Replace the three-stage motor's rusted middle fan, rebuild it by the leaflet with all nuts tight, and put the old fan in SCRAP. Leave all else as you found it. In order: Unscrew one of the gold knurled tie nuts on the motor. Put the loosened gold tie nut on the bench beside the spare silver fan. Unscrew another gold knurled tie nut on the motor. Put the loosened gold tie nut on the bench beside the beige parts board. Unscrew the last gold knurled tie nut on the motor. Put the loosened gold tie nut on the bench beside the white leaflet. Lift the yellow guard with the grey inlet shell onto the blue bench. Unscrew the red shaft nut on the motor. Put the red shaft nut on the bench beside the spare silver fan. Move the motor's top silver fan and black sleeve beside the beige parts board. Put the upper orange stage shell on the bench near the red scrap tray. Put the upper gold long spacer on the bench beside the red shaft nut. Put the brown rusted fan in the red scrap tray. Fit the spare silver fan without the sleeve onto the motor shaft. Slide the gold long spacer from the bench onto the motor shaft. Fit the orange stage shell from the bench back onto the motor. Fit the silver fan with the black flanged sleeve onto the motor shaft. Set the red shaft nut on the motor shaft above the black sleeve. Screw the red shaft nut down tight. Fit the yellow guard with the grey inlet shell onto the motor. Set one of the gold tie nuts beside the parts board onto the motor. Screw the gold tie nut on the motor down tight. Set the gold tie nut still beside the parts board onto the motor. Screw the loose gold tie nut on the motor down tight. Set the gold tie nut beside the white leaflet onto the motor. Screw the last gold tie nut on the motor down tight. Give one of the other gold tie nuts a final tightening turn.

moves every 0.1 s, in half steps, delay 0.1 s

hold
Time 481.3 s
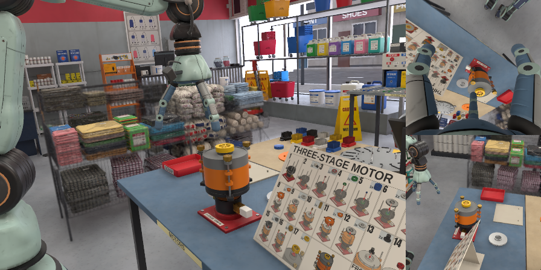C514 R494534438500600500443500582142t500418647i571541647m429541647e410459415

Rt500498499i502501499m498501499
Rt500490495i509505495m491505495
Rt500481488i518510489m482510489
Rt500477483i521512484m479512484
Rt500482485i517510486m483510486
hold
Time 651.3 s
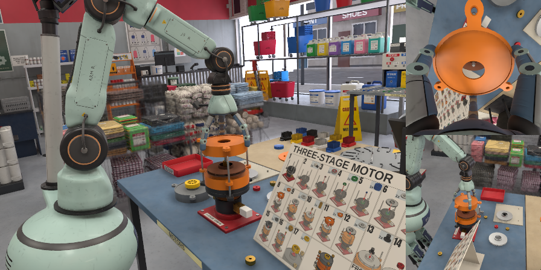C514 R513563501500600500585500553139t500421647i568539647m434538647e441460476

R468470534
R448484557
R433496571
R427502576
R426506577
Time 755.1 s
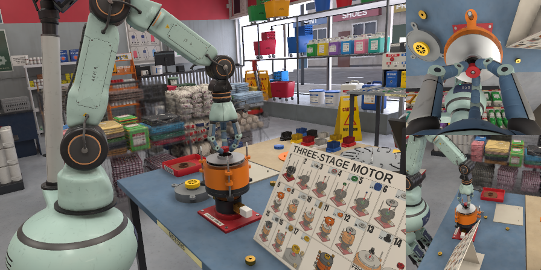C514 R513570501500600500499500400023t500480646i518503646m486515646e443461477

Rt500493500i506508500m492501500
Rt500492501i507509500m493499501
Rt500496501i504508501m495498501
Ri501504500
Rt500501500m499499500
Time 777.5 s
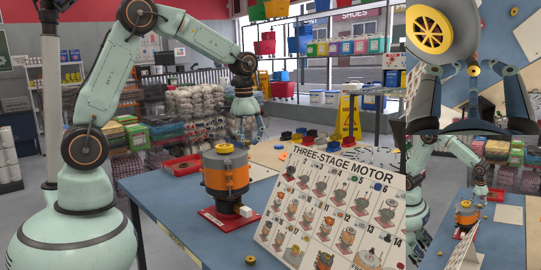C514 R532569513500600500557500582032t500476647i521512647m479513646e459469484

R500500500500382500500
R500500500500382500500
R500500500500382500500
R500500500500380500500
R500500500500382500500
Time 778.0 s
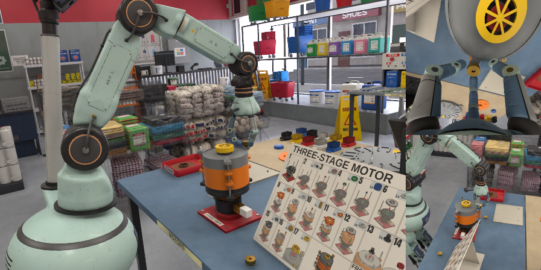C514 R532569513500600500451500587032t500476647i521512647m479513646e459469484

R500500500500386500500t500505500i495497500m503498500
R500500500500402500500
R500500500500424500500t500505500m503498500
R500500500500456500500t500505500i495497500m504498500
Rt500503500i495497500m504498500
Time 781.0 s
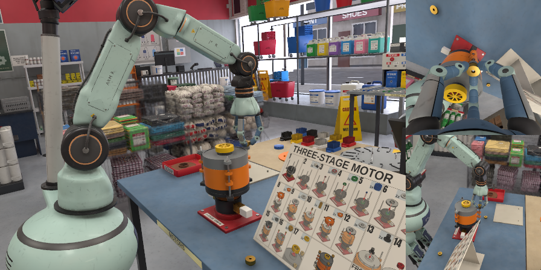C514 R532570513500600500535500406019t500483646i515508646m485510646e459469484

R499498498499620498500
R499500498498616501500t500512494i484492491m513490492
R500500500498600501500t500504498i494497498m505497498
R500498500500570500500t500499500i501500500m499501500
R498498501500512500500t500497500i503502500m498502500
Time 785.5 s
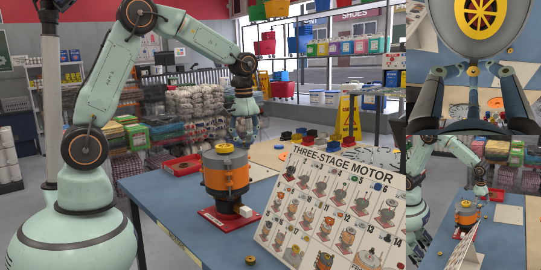C514 R532570513500600500510500599019t500483646i515509646m484510646e459469484

R500500500500620500500
R502498499500620500500
R502498499500618500500
R500500500500618500500
R500500500500618500500
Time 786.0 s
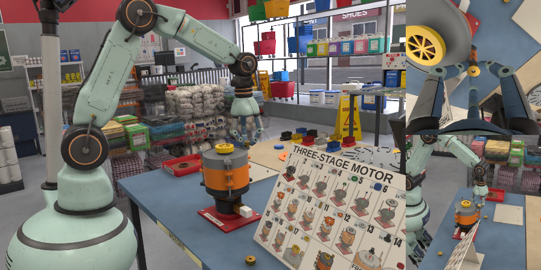C514 R532570513500600500594500534019t500482646i515508646m485510645e459469484

R502498499500618500500
R500500500500618500500
R499500498500618500500
R499498498500620500500
R500500500500618500500
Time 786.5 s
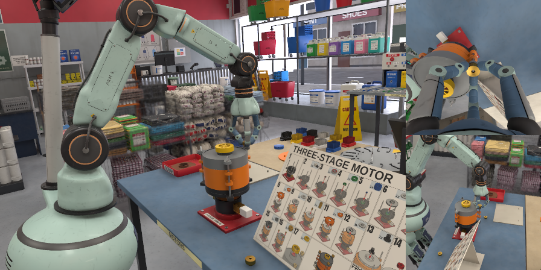C514 R532570513500600500579500439019t500482646i515508646m485509645e459469484

R500500500500618500500
R499498498500618500500i479490488
R499500498500618500500
R500500500500614500500t500512495i484493492m512491493
R500498500500598500500t500504499i494497498m504497498
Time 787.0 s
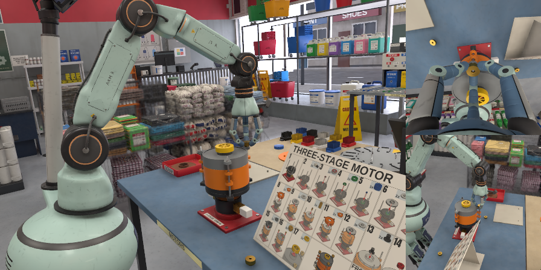C514 R532570513500600500479500402019t500482646i515508646m484509645e459469484

R500500500500572500500t500499500i501500500m499501500
R500500500500512500500t500497500i503501500m498502500
R500500500500454500500t500496500i504502500m497502500
R500500500500414500500
R500500500500392500500
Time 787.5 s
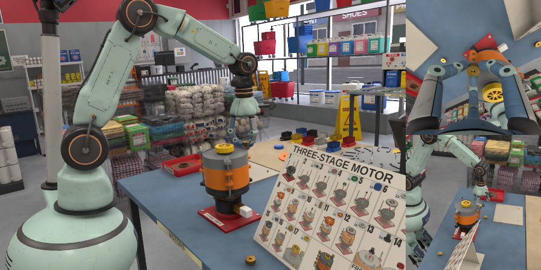C514 R532570513500600500448500415026t500479646i518510647m482511646e459469484

R500500500500384500500t500499500i502502500
R500500500500382500500t500499500m499500501
R500500500500382500500t500499500
R500500500500380500500t500499500m499500501
R500500500500380500500t500499500m499500500
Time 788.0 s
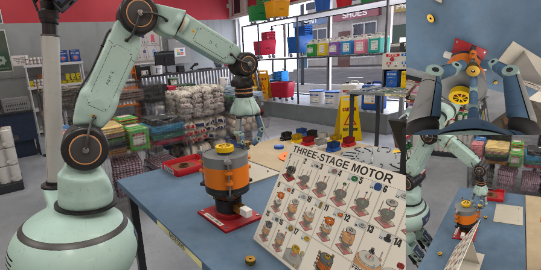C514 R532570513500600500549500413031t500477647i521512647m480512647e459469484

R500500500501382502500
R500500500501380502500
R500500500500380500500
R500500500500382500500
R500500500500380500500
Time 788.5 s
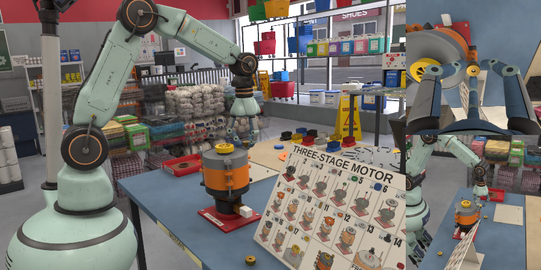C514 R532570513500600500600500506032t500476647i521512647m479512647e459469484

R500500500502382499500
R500500500502384499500
R500500500500382500500
R500500500500380500500
R500500500500382500500
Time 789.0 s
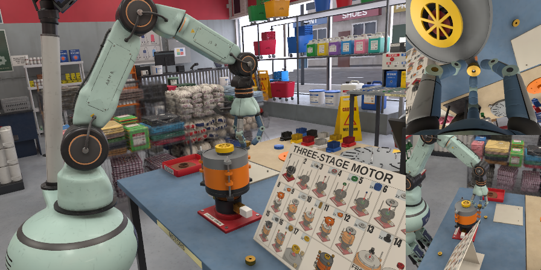C514 R532570513500600500527500596032t500476647i521512647m479512647e459469484

R500500500500382500500
R500500500500380500500
R500500500500380500500
R500500500500382500500
R500500500502386499500t500505500i495497500m505498500
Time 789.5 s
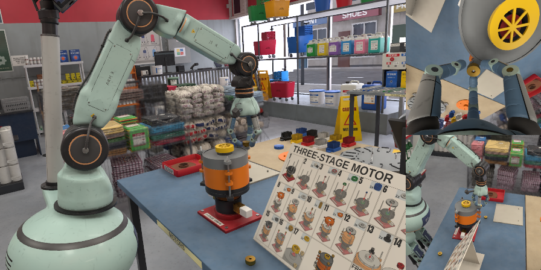C514 R532570513500600500426500567032t500476647i521512647m479512647e459469484

R500500500502400499500
R500500500500424500500t500505500m505497500
R500500500500458500500t500505500i495497500m505497500
R500500500500486500500t500501500i497498500m501500500
Rt500506497i492495496m508496496
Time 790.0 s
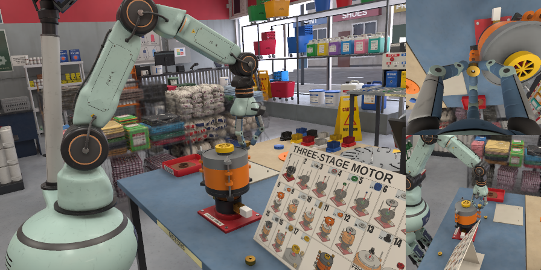C514 R532570513500600500400500505023t500481647i517510647m483510647e459469484

Rt500512494i485491491m516491491
R500500500500506500500
R500500500500530500500t500511495m515492492
R500500500500560500500
R500498500500588500500
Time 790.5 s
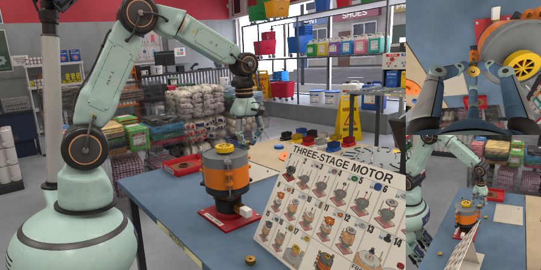C514 R532570513500600500401500513020t500482646i515508647m484509646e459469484

R500498500500608500500
R500500500498616501500t500512494i484492491m515490491
R500500500498618501500t500514493i481491489m517489490
R500498500500620500500t500515492i480490487m519488488
R500498500500618500500t500515493
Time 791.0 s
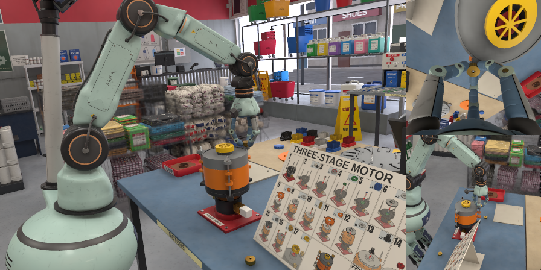C514 R532570513500600500456500590020t500482646i516508647m485510646e459469484

R500498500498616501500i480490488
R500498500498618501500
R500498500500618500500
R500498500500620500500
R500498500500620500500
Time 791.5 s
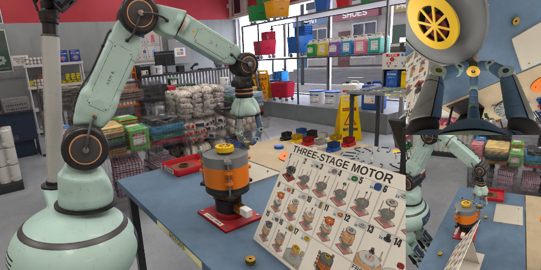C514 R532570513500600500561500579019t500482646i515508646m485510646e459469484

R500498500500618500500
R500498500500620500500i479491488m518487489
R500498500498620501500
R500498500498618501500
R499498498500618500500
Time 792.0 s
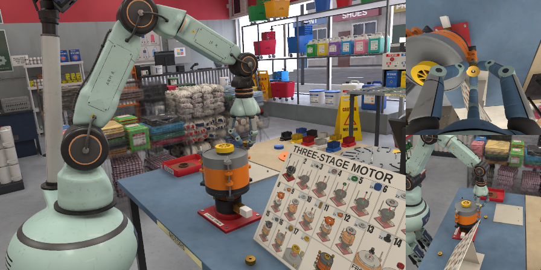C514 R532570513500600500598500479019t500482646i515508646m485509646e459469484

R499498498499618498500
R499498498500618500500
R500498500500620500500
R500498500500620500500
R500498500500620500500
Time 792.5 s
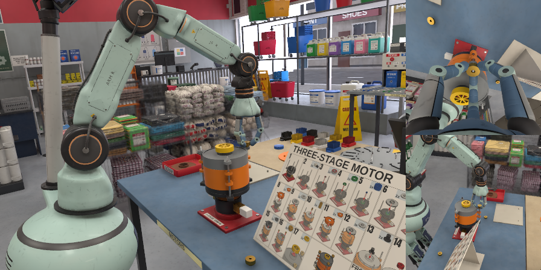C514 R532570513500600500513500401019t500482646i515509646m484509646e459469484

R500498500500616500500t500511495i484492492m514490492
R500498500498598501500t500504499i495497498m505497498
R500498500498572501500t500499500i501500500m499500500
R500500500500514500500t500497500i502502500m497501500
R500500500500454500500t500495499i503503499m496502499
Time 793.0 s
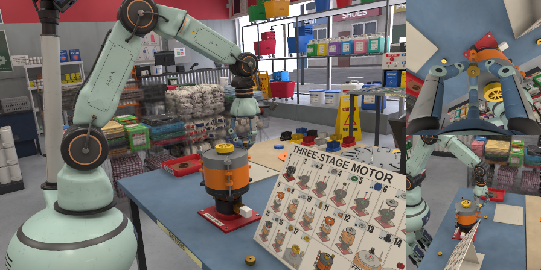C514 R532570513500600500434500425023t500481647i517509647m483510647e459469484

R500500500500416500500
R500500500502396499500t500498500i503502500
R500500500502388499500m499501500
R500500500500388500500t500499501m499501501
R498500501500386500500
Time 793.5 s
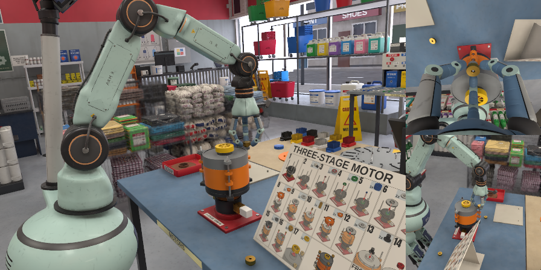C514 R532570513500600500504500400031t500477646i520512646m480512646e459469484

R500500500500386500500i501500500
R500500500500386500500
R500502500500388500500
R500502500500386500500
R500500500500388500500
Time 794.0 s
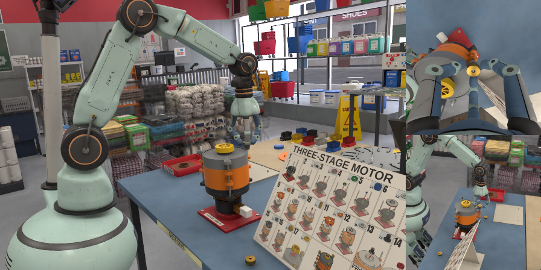C514 R532570513500600500594500466033t500476647i521512646m479513647e459469484

R500500500501386502500
R500500500501386502500
R500500500500386500500
R500500500502386499500
R500500500502388499500
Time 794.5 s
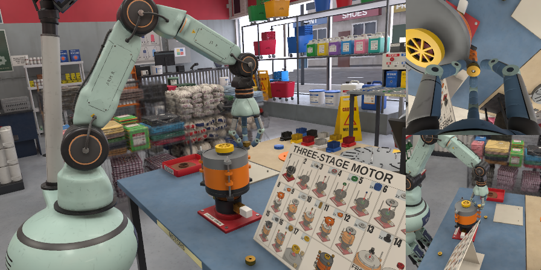C514 R532570513500600500581500558033t500476647i521512646m479513647e459469484

R500500500500388500500
R500500500500388500500
R500500500500392500500t500505500i496498500m504497500
R500500500500404500500
R500500500500424500500t500506500i496498500m505497500
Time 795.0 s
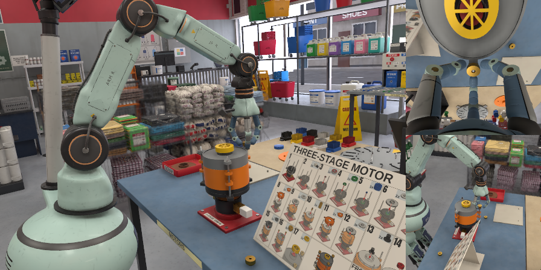C514 R532570513500600500481500598029t500478647i520511646m480512647e459469484

R500500500500458500500t500505500i496498500m505497500
Rt500501500i496498500m505497500
R500500500500498500500t500504498i496497498m505497497
Rt500510495i489493494m513493493
Rt500517492i482489489m520490488
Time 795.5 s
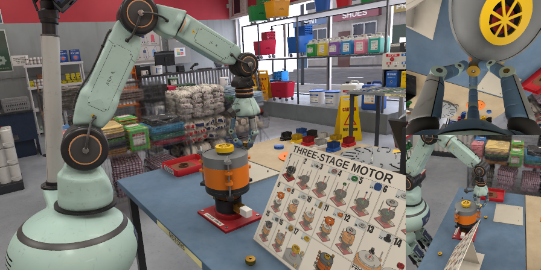C514 R532570513500600500455500589023t500481647i517510647m483509648e459469484

R500500500500506500500t500517491i481488488m521489487
R500500500500530500500t500516492
R500500500500560500500
R498498501500586500500m518488488
R498498501500604500500t500513494i483492491m515489491
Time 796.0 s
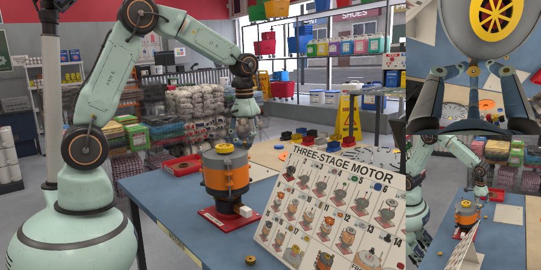C514 R532571513500600500477500597019t500483646i517508646m486510646e459469484

R500500500500610500500t500515493i481492490m517487490
R500498500500614500500i480491489m518487489
R500498500498614501500t500515492
R500500500498614501500
R500500500500614500500
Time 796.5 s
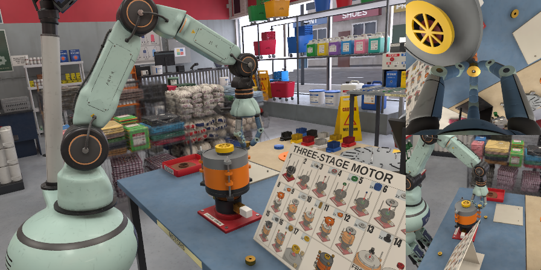C514 R532571513500600500578500562019t500483646i516508646m485509646e459469484

R500498500500614500500
R500498500500614500500
R500500500500616500500
R500498500500614500500
R500498500500614500500
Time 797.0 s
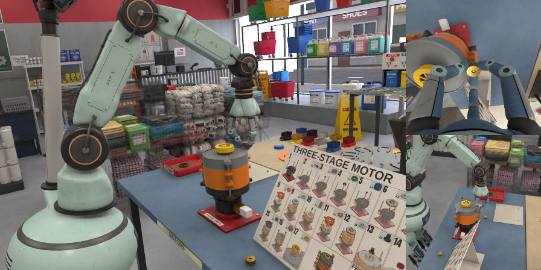C514 R532571513500600500596500471019t500483646i516508646m485509646e459469484

R500500500498612501500i480491488m517487488
R500500500498612501500
R500498500500614500500
R500498500499614498500
R500498500500612500500
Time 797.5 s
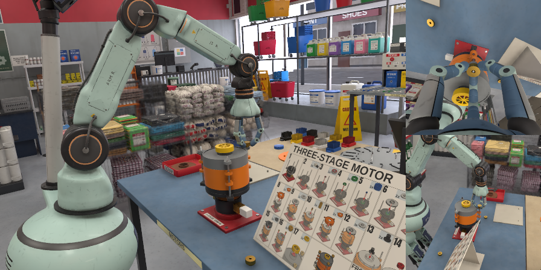C514 R532571513500600500520500402019t500482646i516509646m485509646e459469484

R500498500500610500500t500512494i485493492m514490492
R500498500498596501500t500504499i495498498m505496498
R500498500498574501500t500499500i501500500m499500500
R500500500500542500500t500497500i503501500m497501500
Rt500495500i504503500m496502500
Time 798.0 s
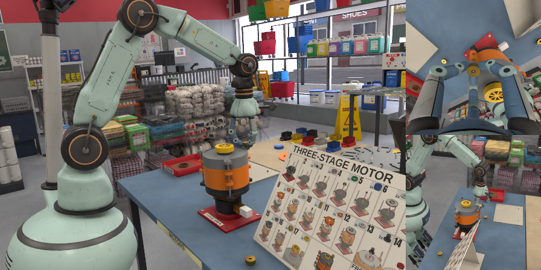C514 R532571513499600500434500425022t500481647i517509646m484509647e459469484

R500500500500502500500t500493500i505504500m494503500
Rt500495500
Rm497502500
R500494500
R499482498
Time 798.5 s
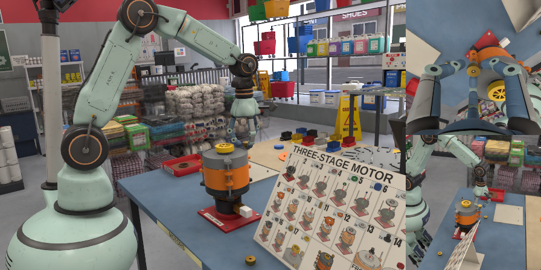C514 R532570513500600500429500429036t500474647i522513646m477513647e459469484

R498468501500498500500
R496460508500494500500
R490462523500480500500t500499500i501501500m499501500
R478474547500452500500
R470492566500428500500
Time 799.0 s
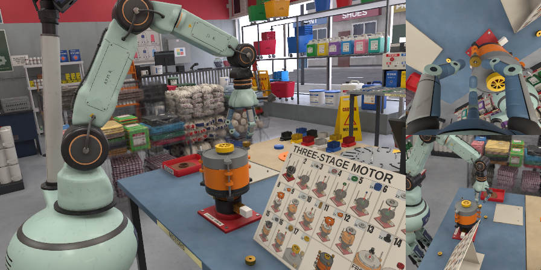C514 R531562515500600500435500424036t500474647i523513646m477513647e456467483

R467504576500410500500
R466514577500400500500
R466524574501398502500
R468532570501396502500
R471544565503396500500
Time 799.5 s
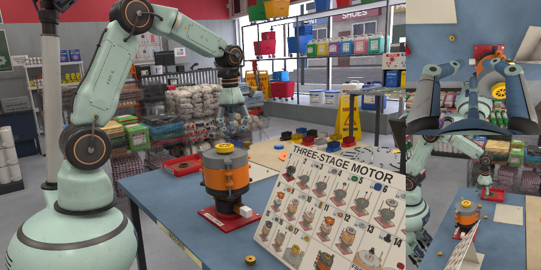C514 R522564535500600499512499401038t500473647i524514646m476514647e455468489

R474554558503398500500
R478562550500396500500
R482568542500396500500
R484576535503396500500
R488576527503398500500
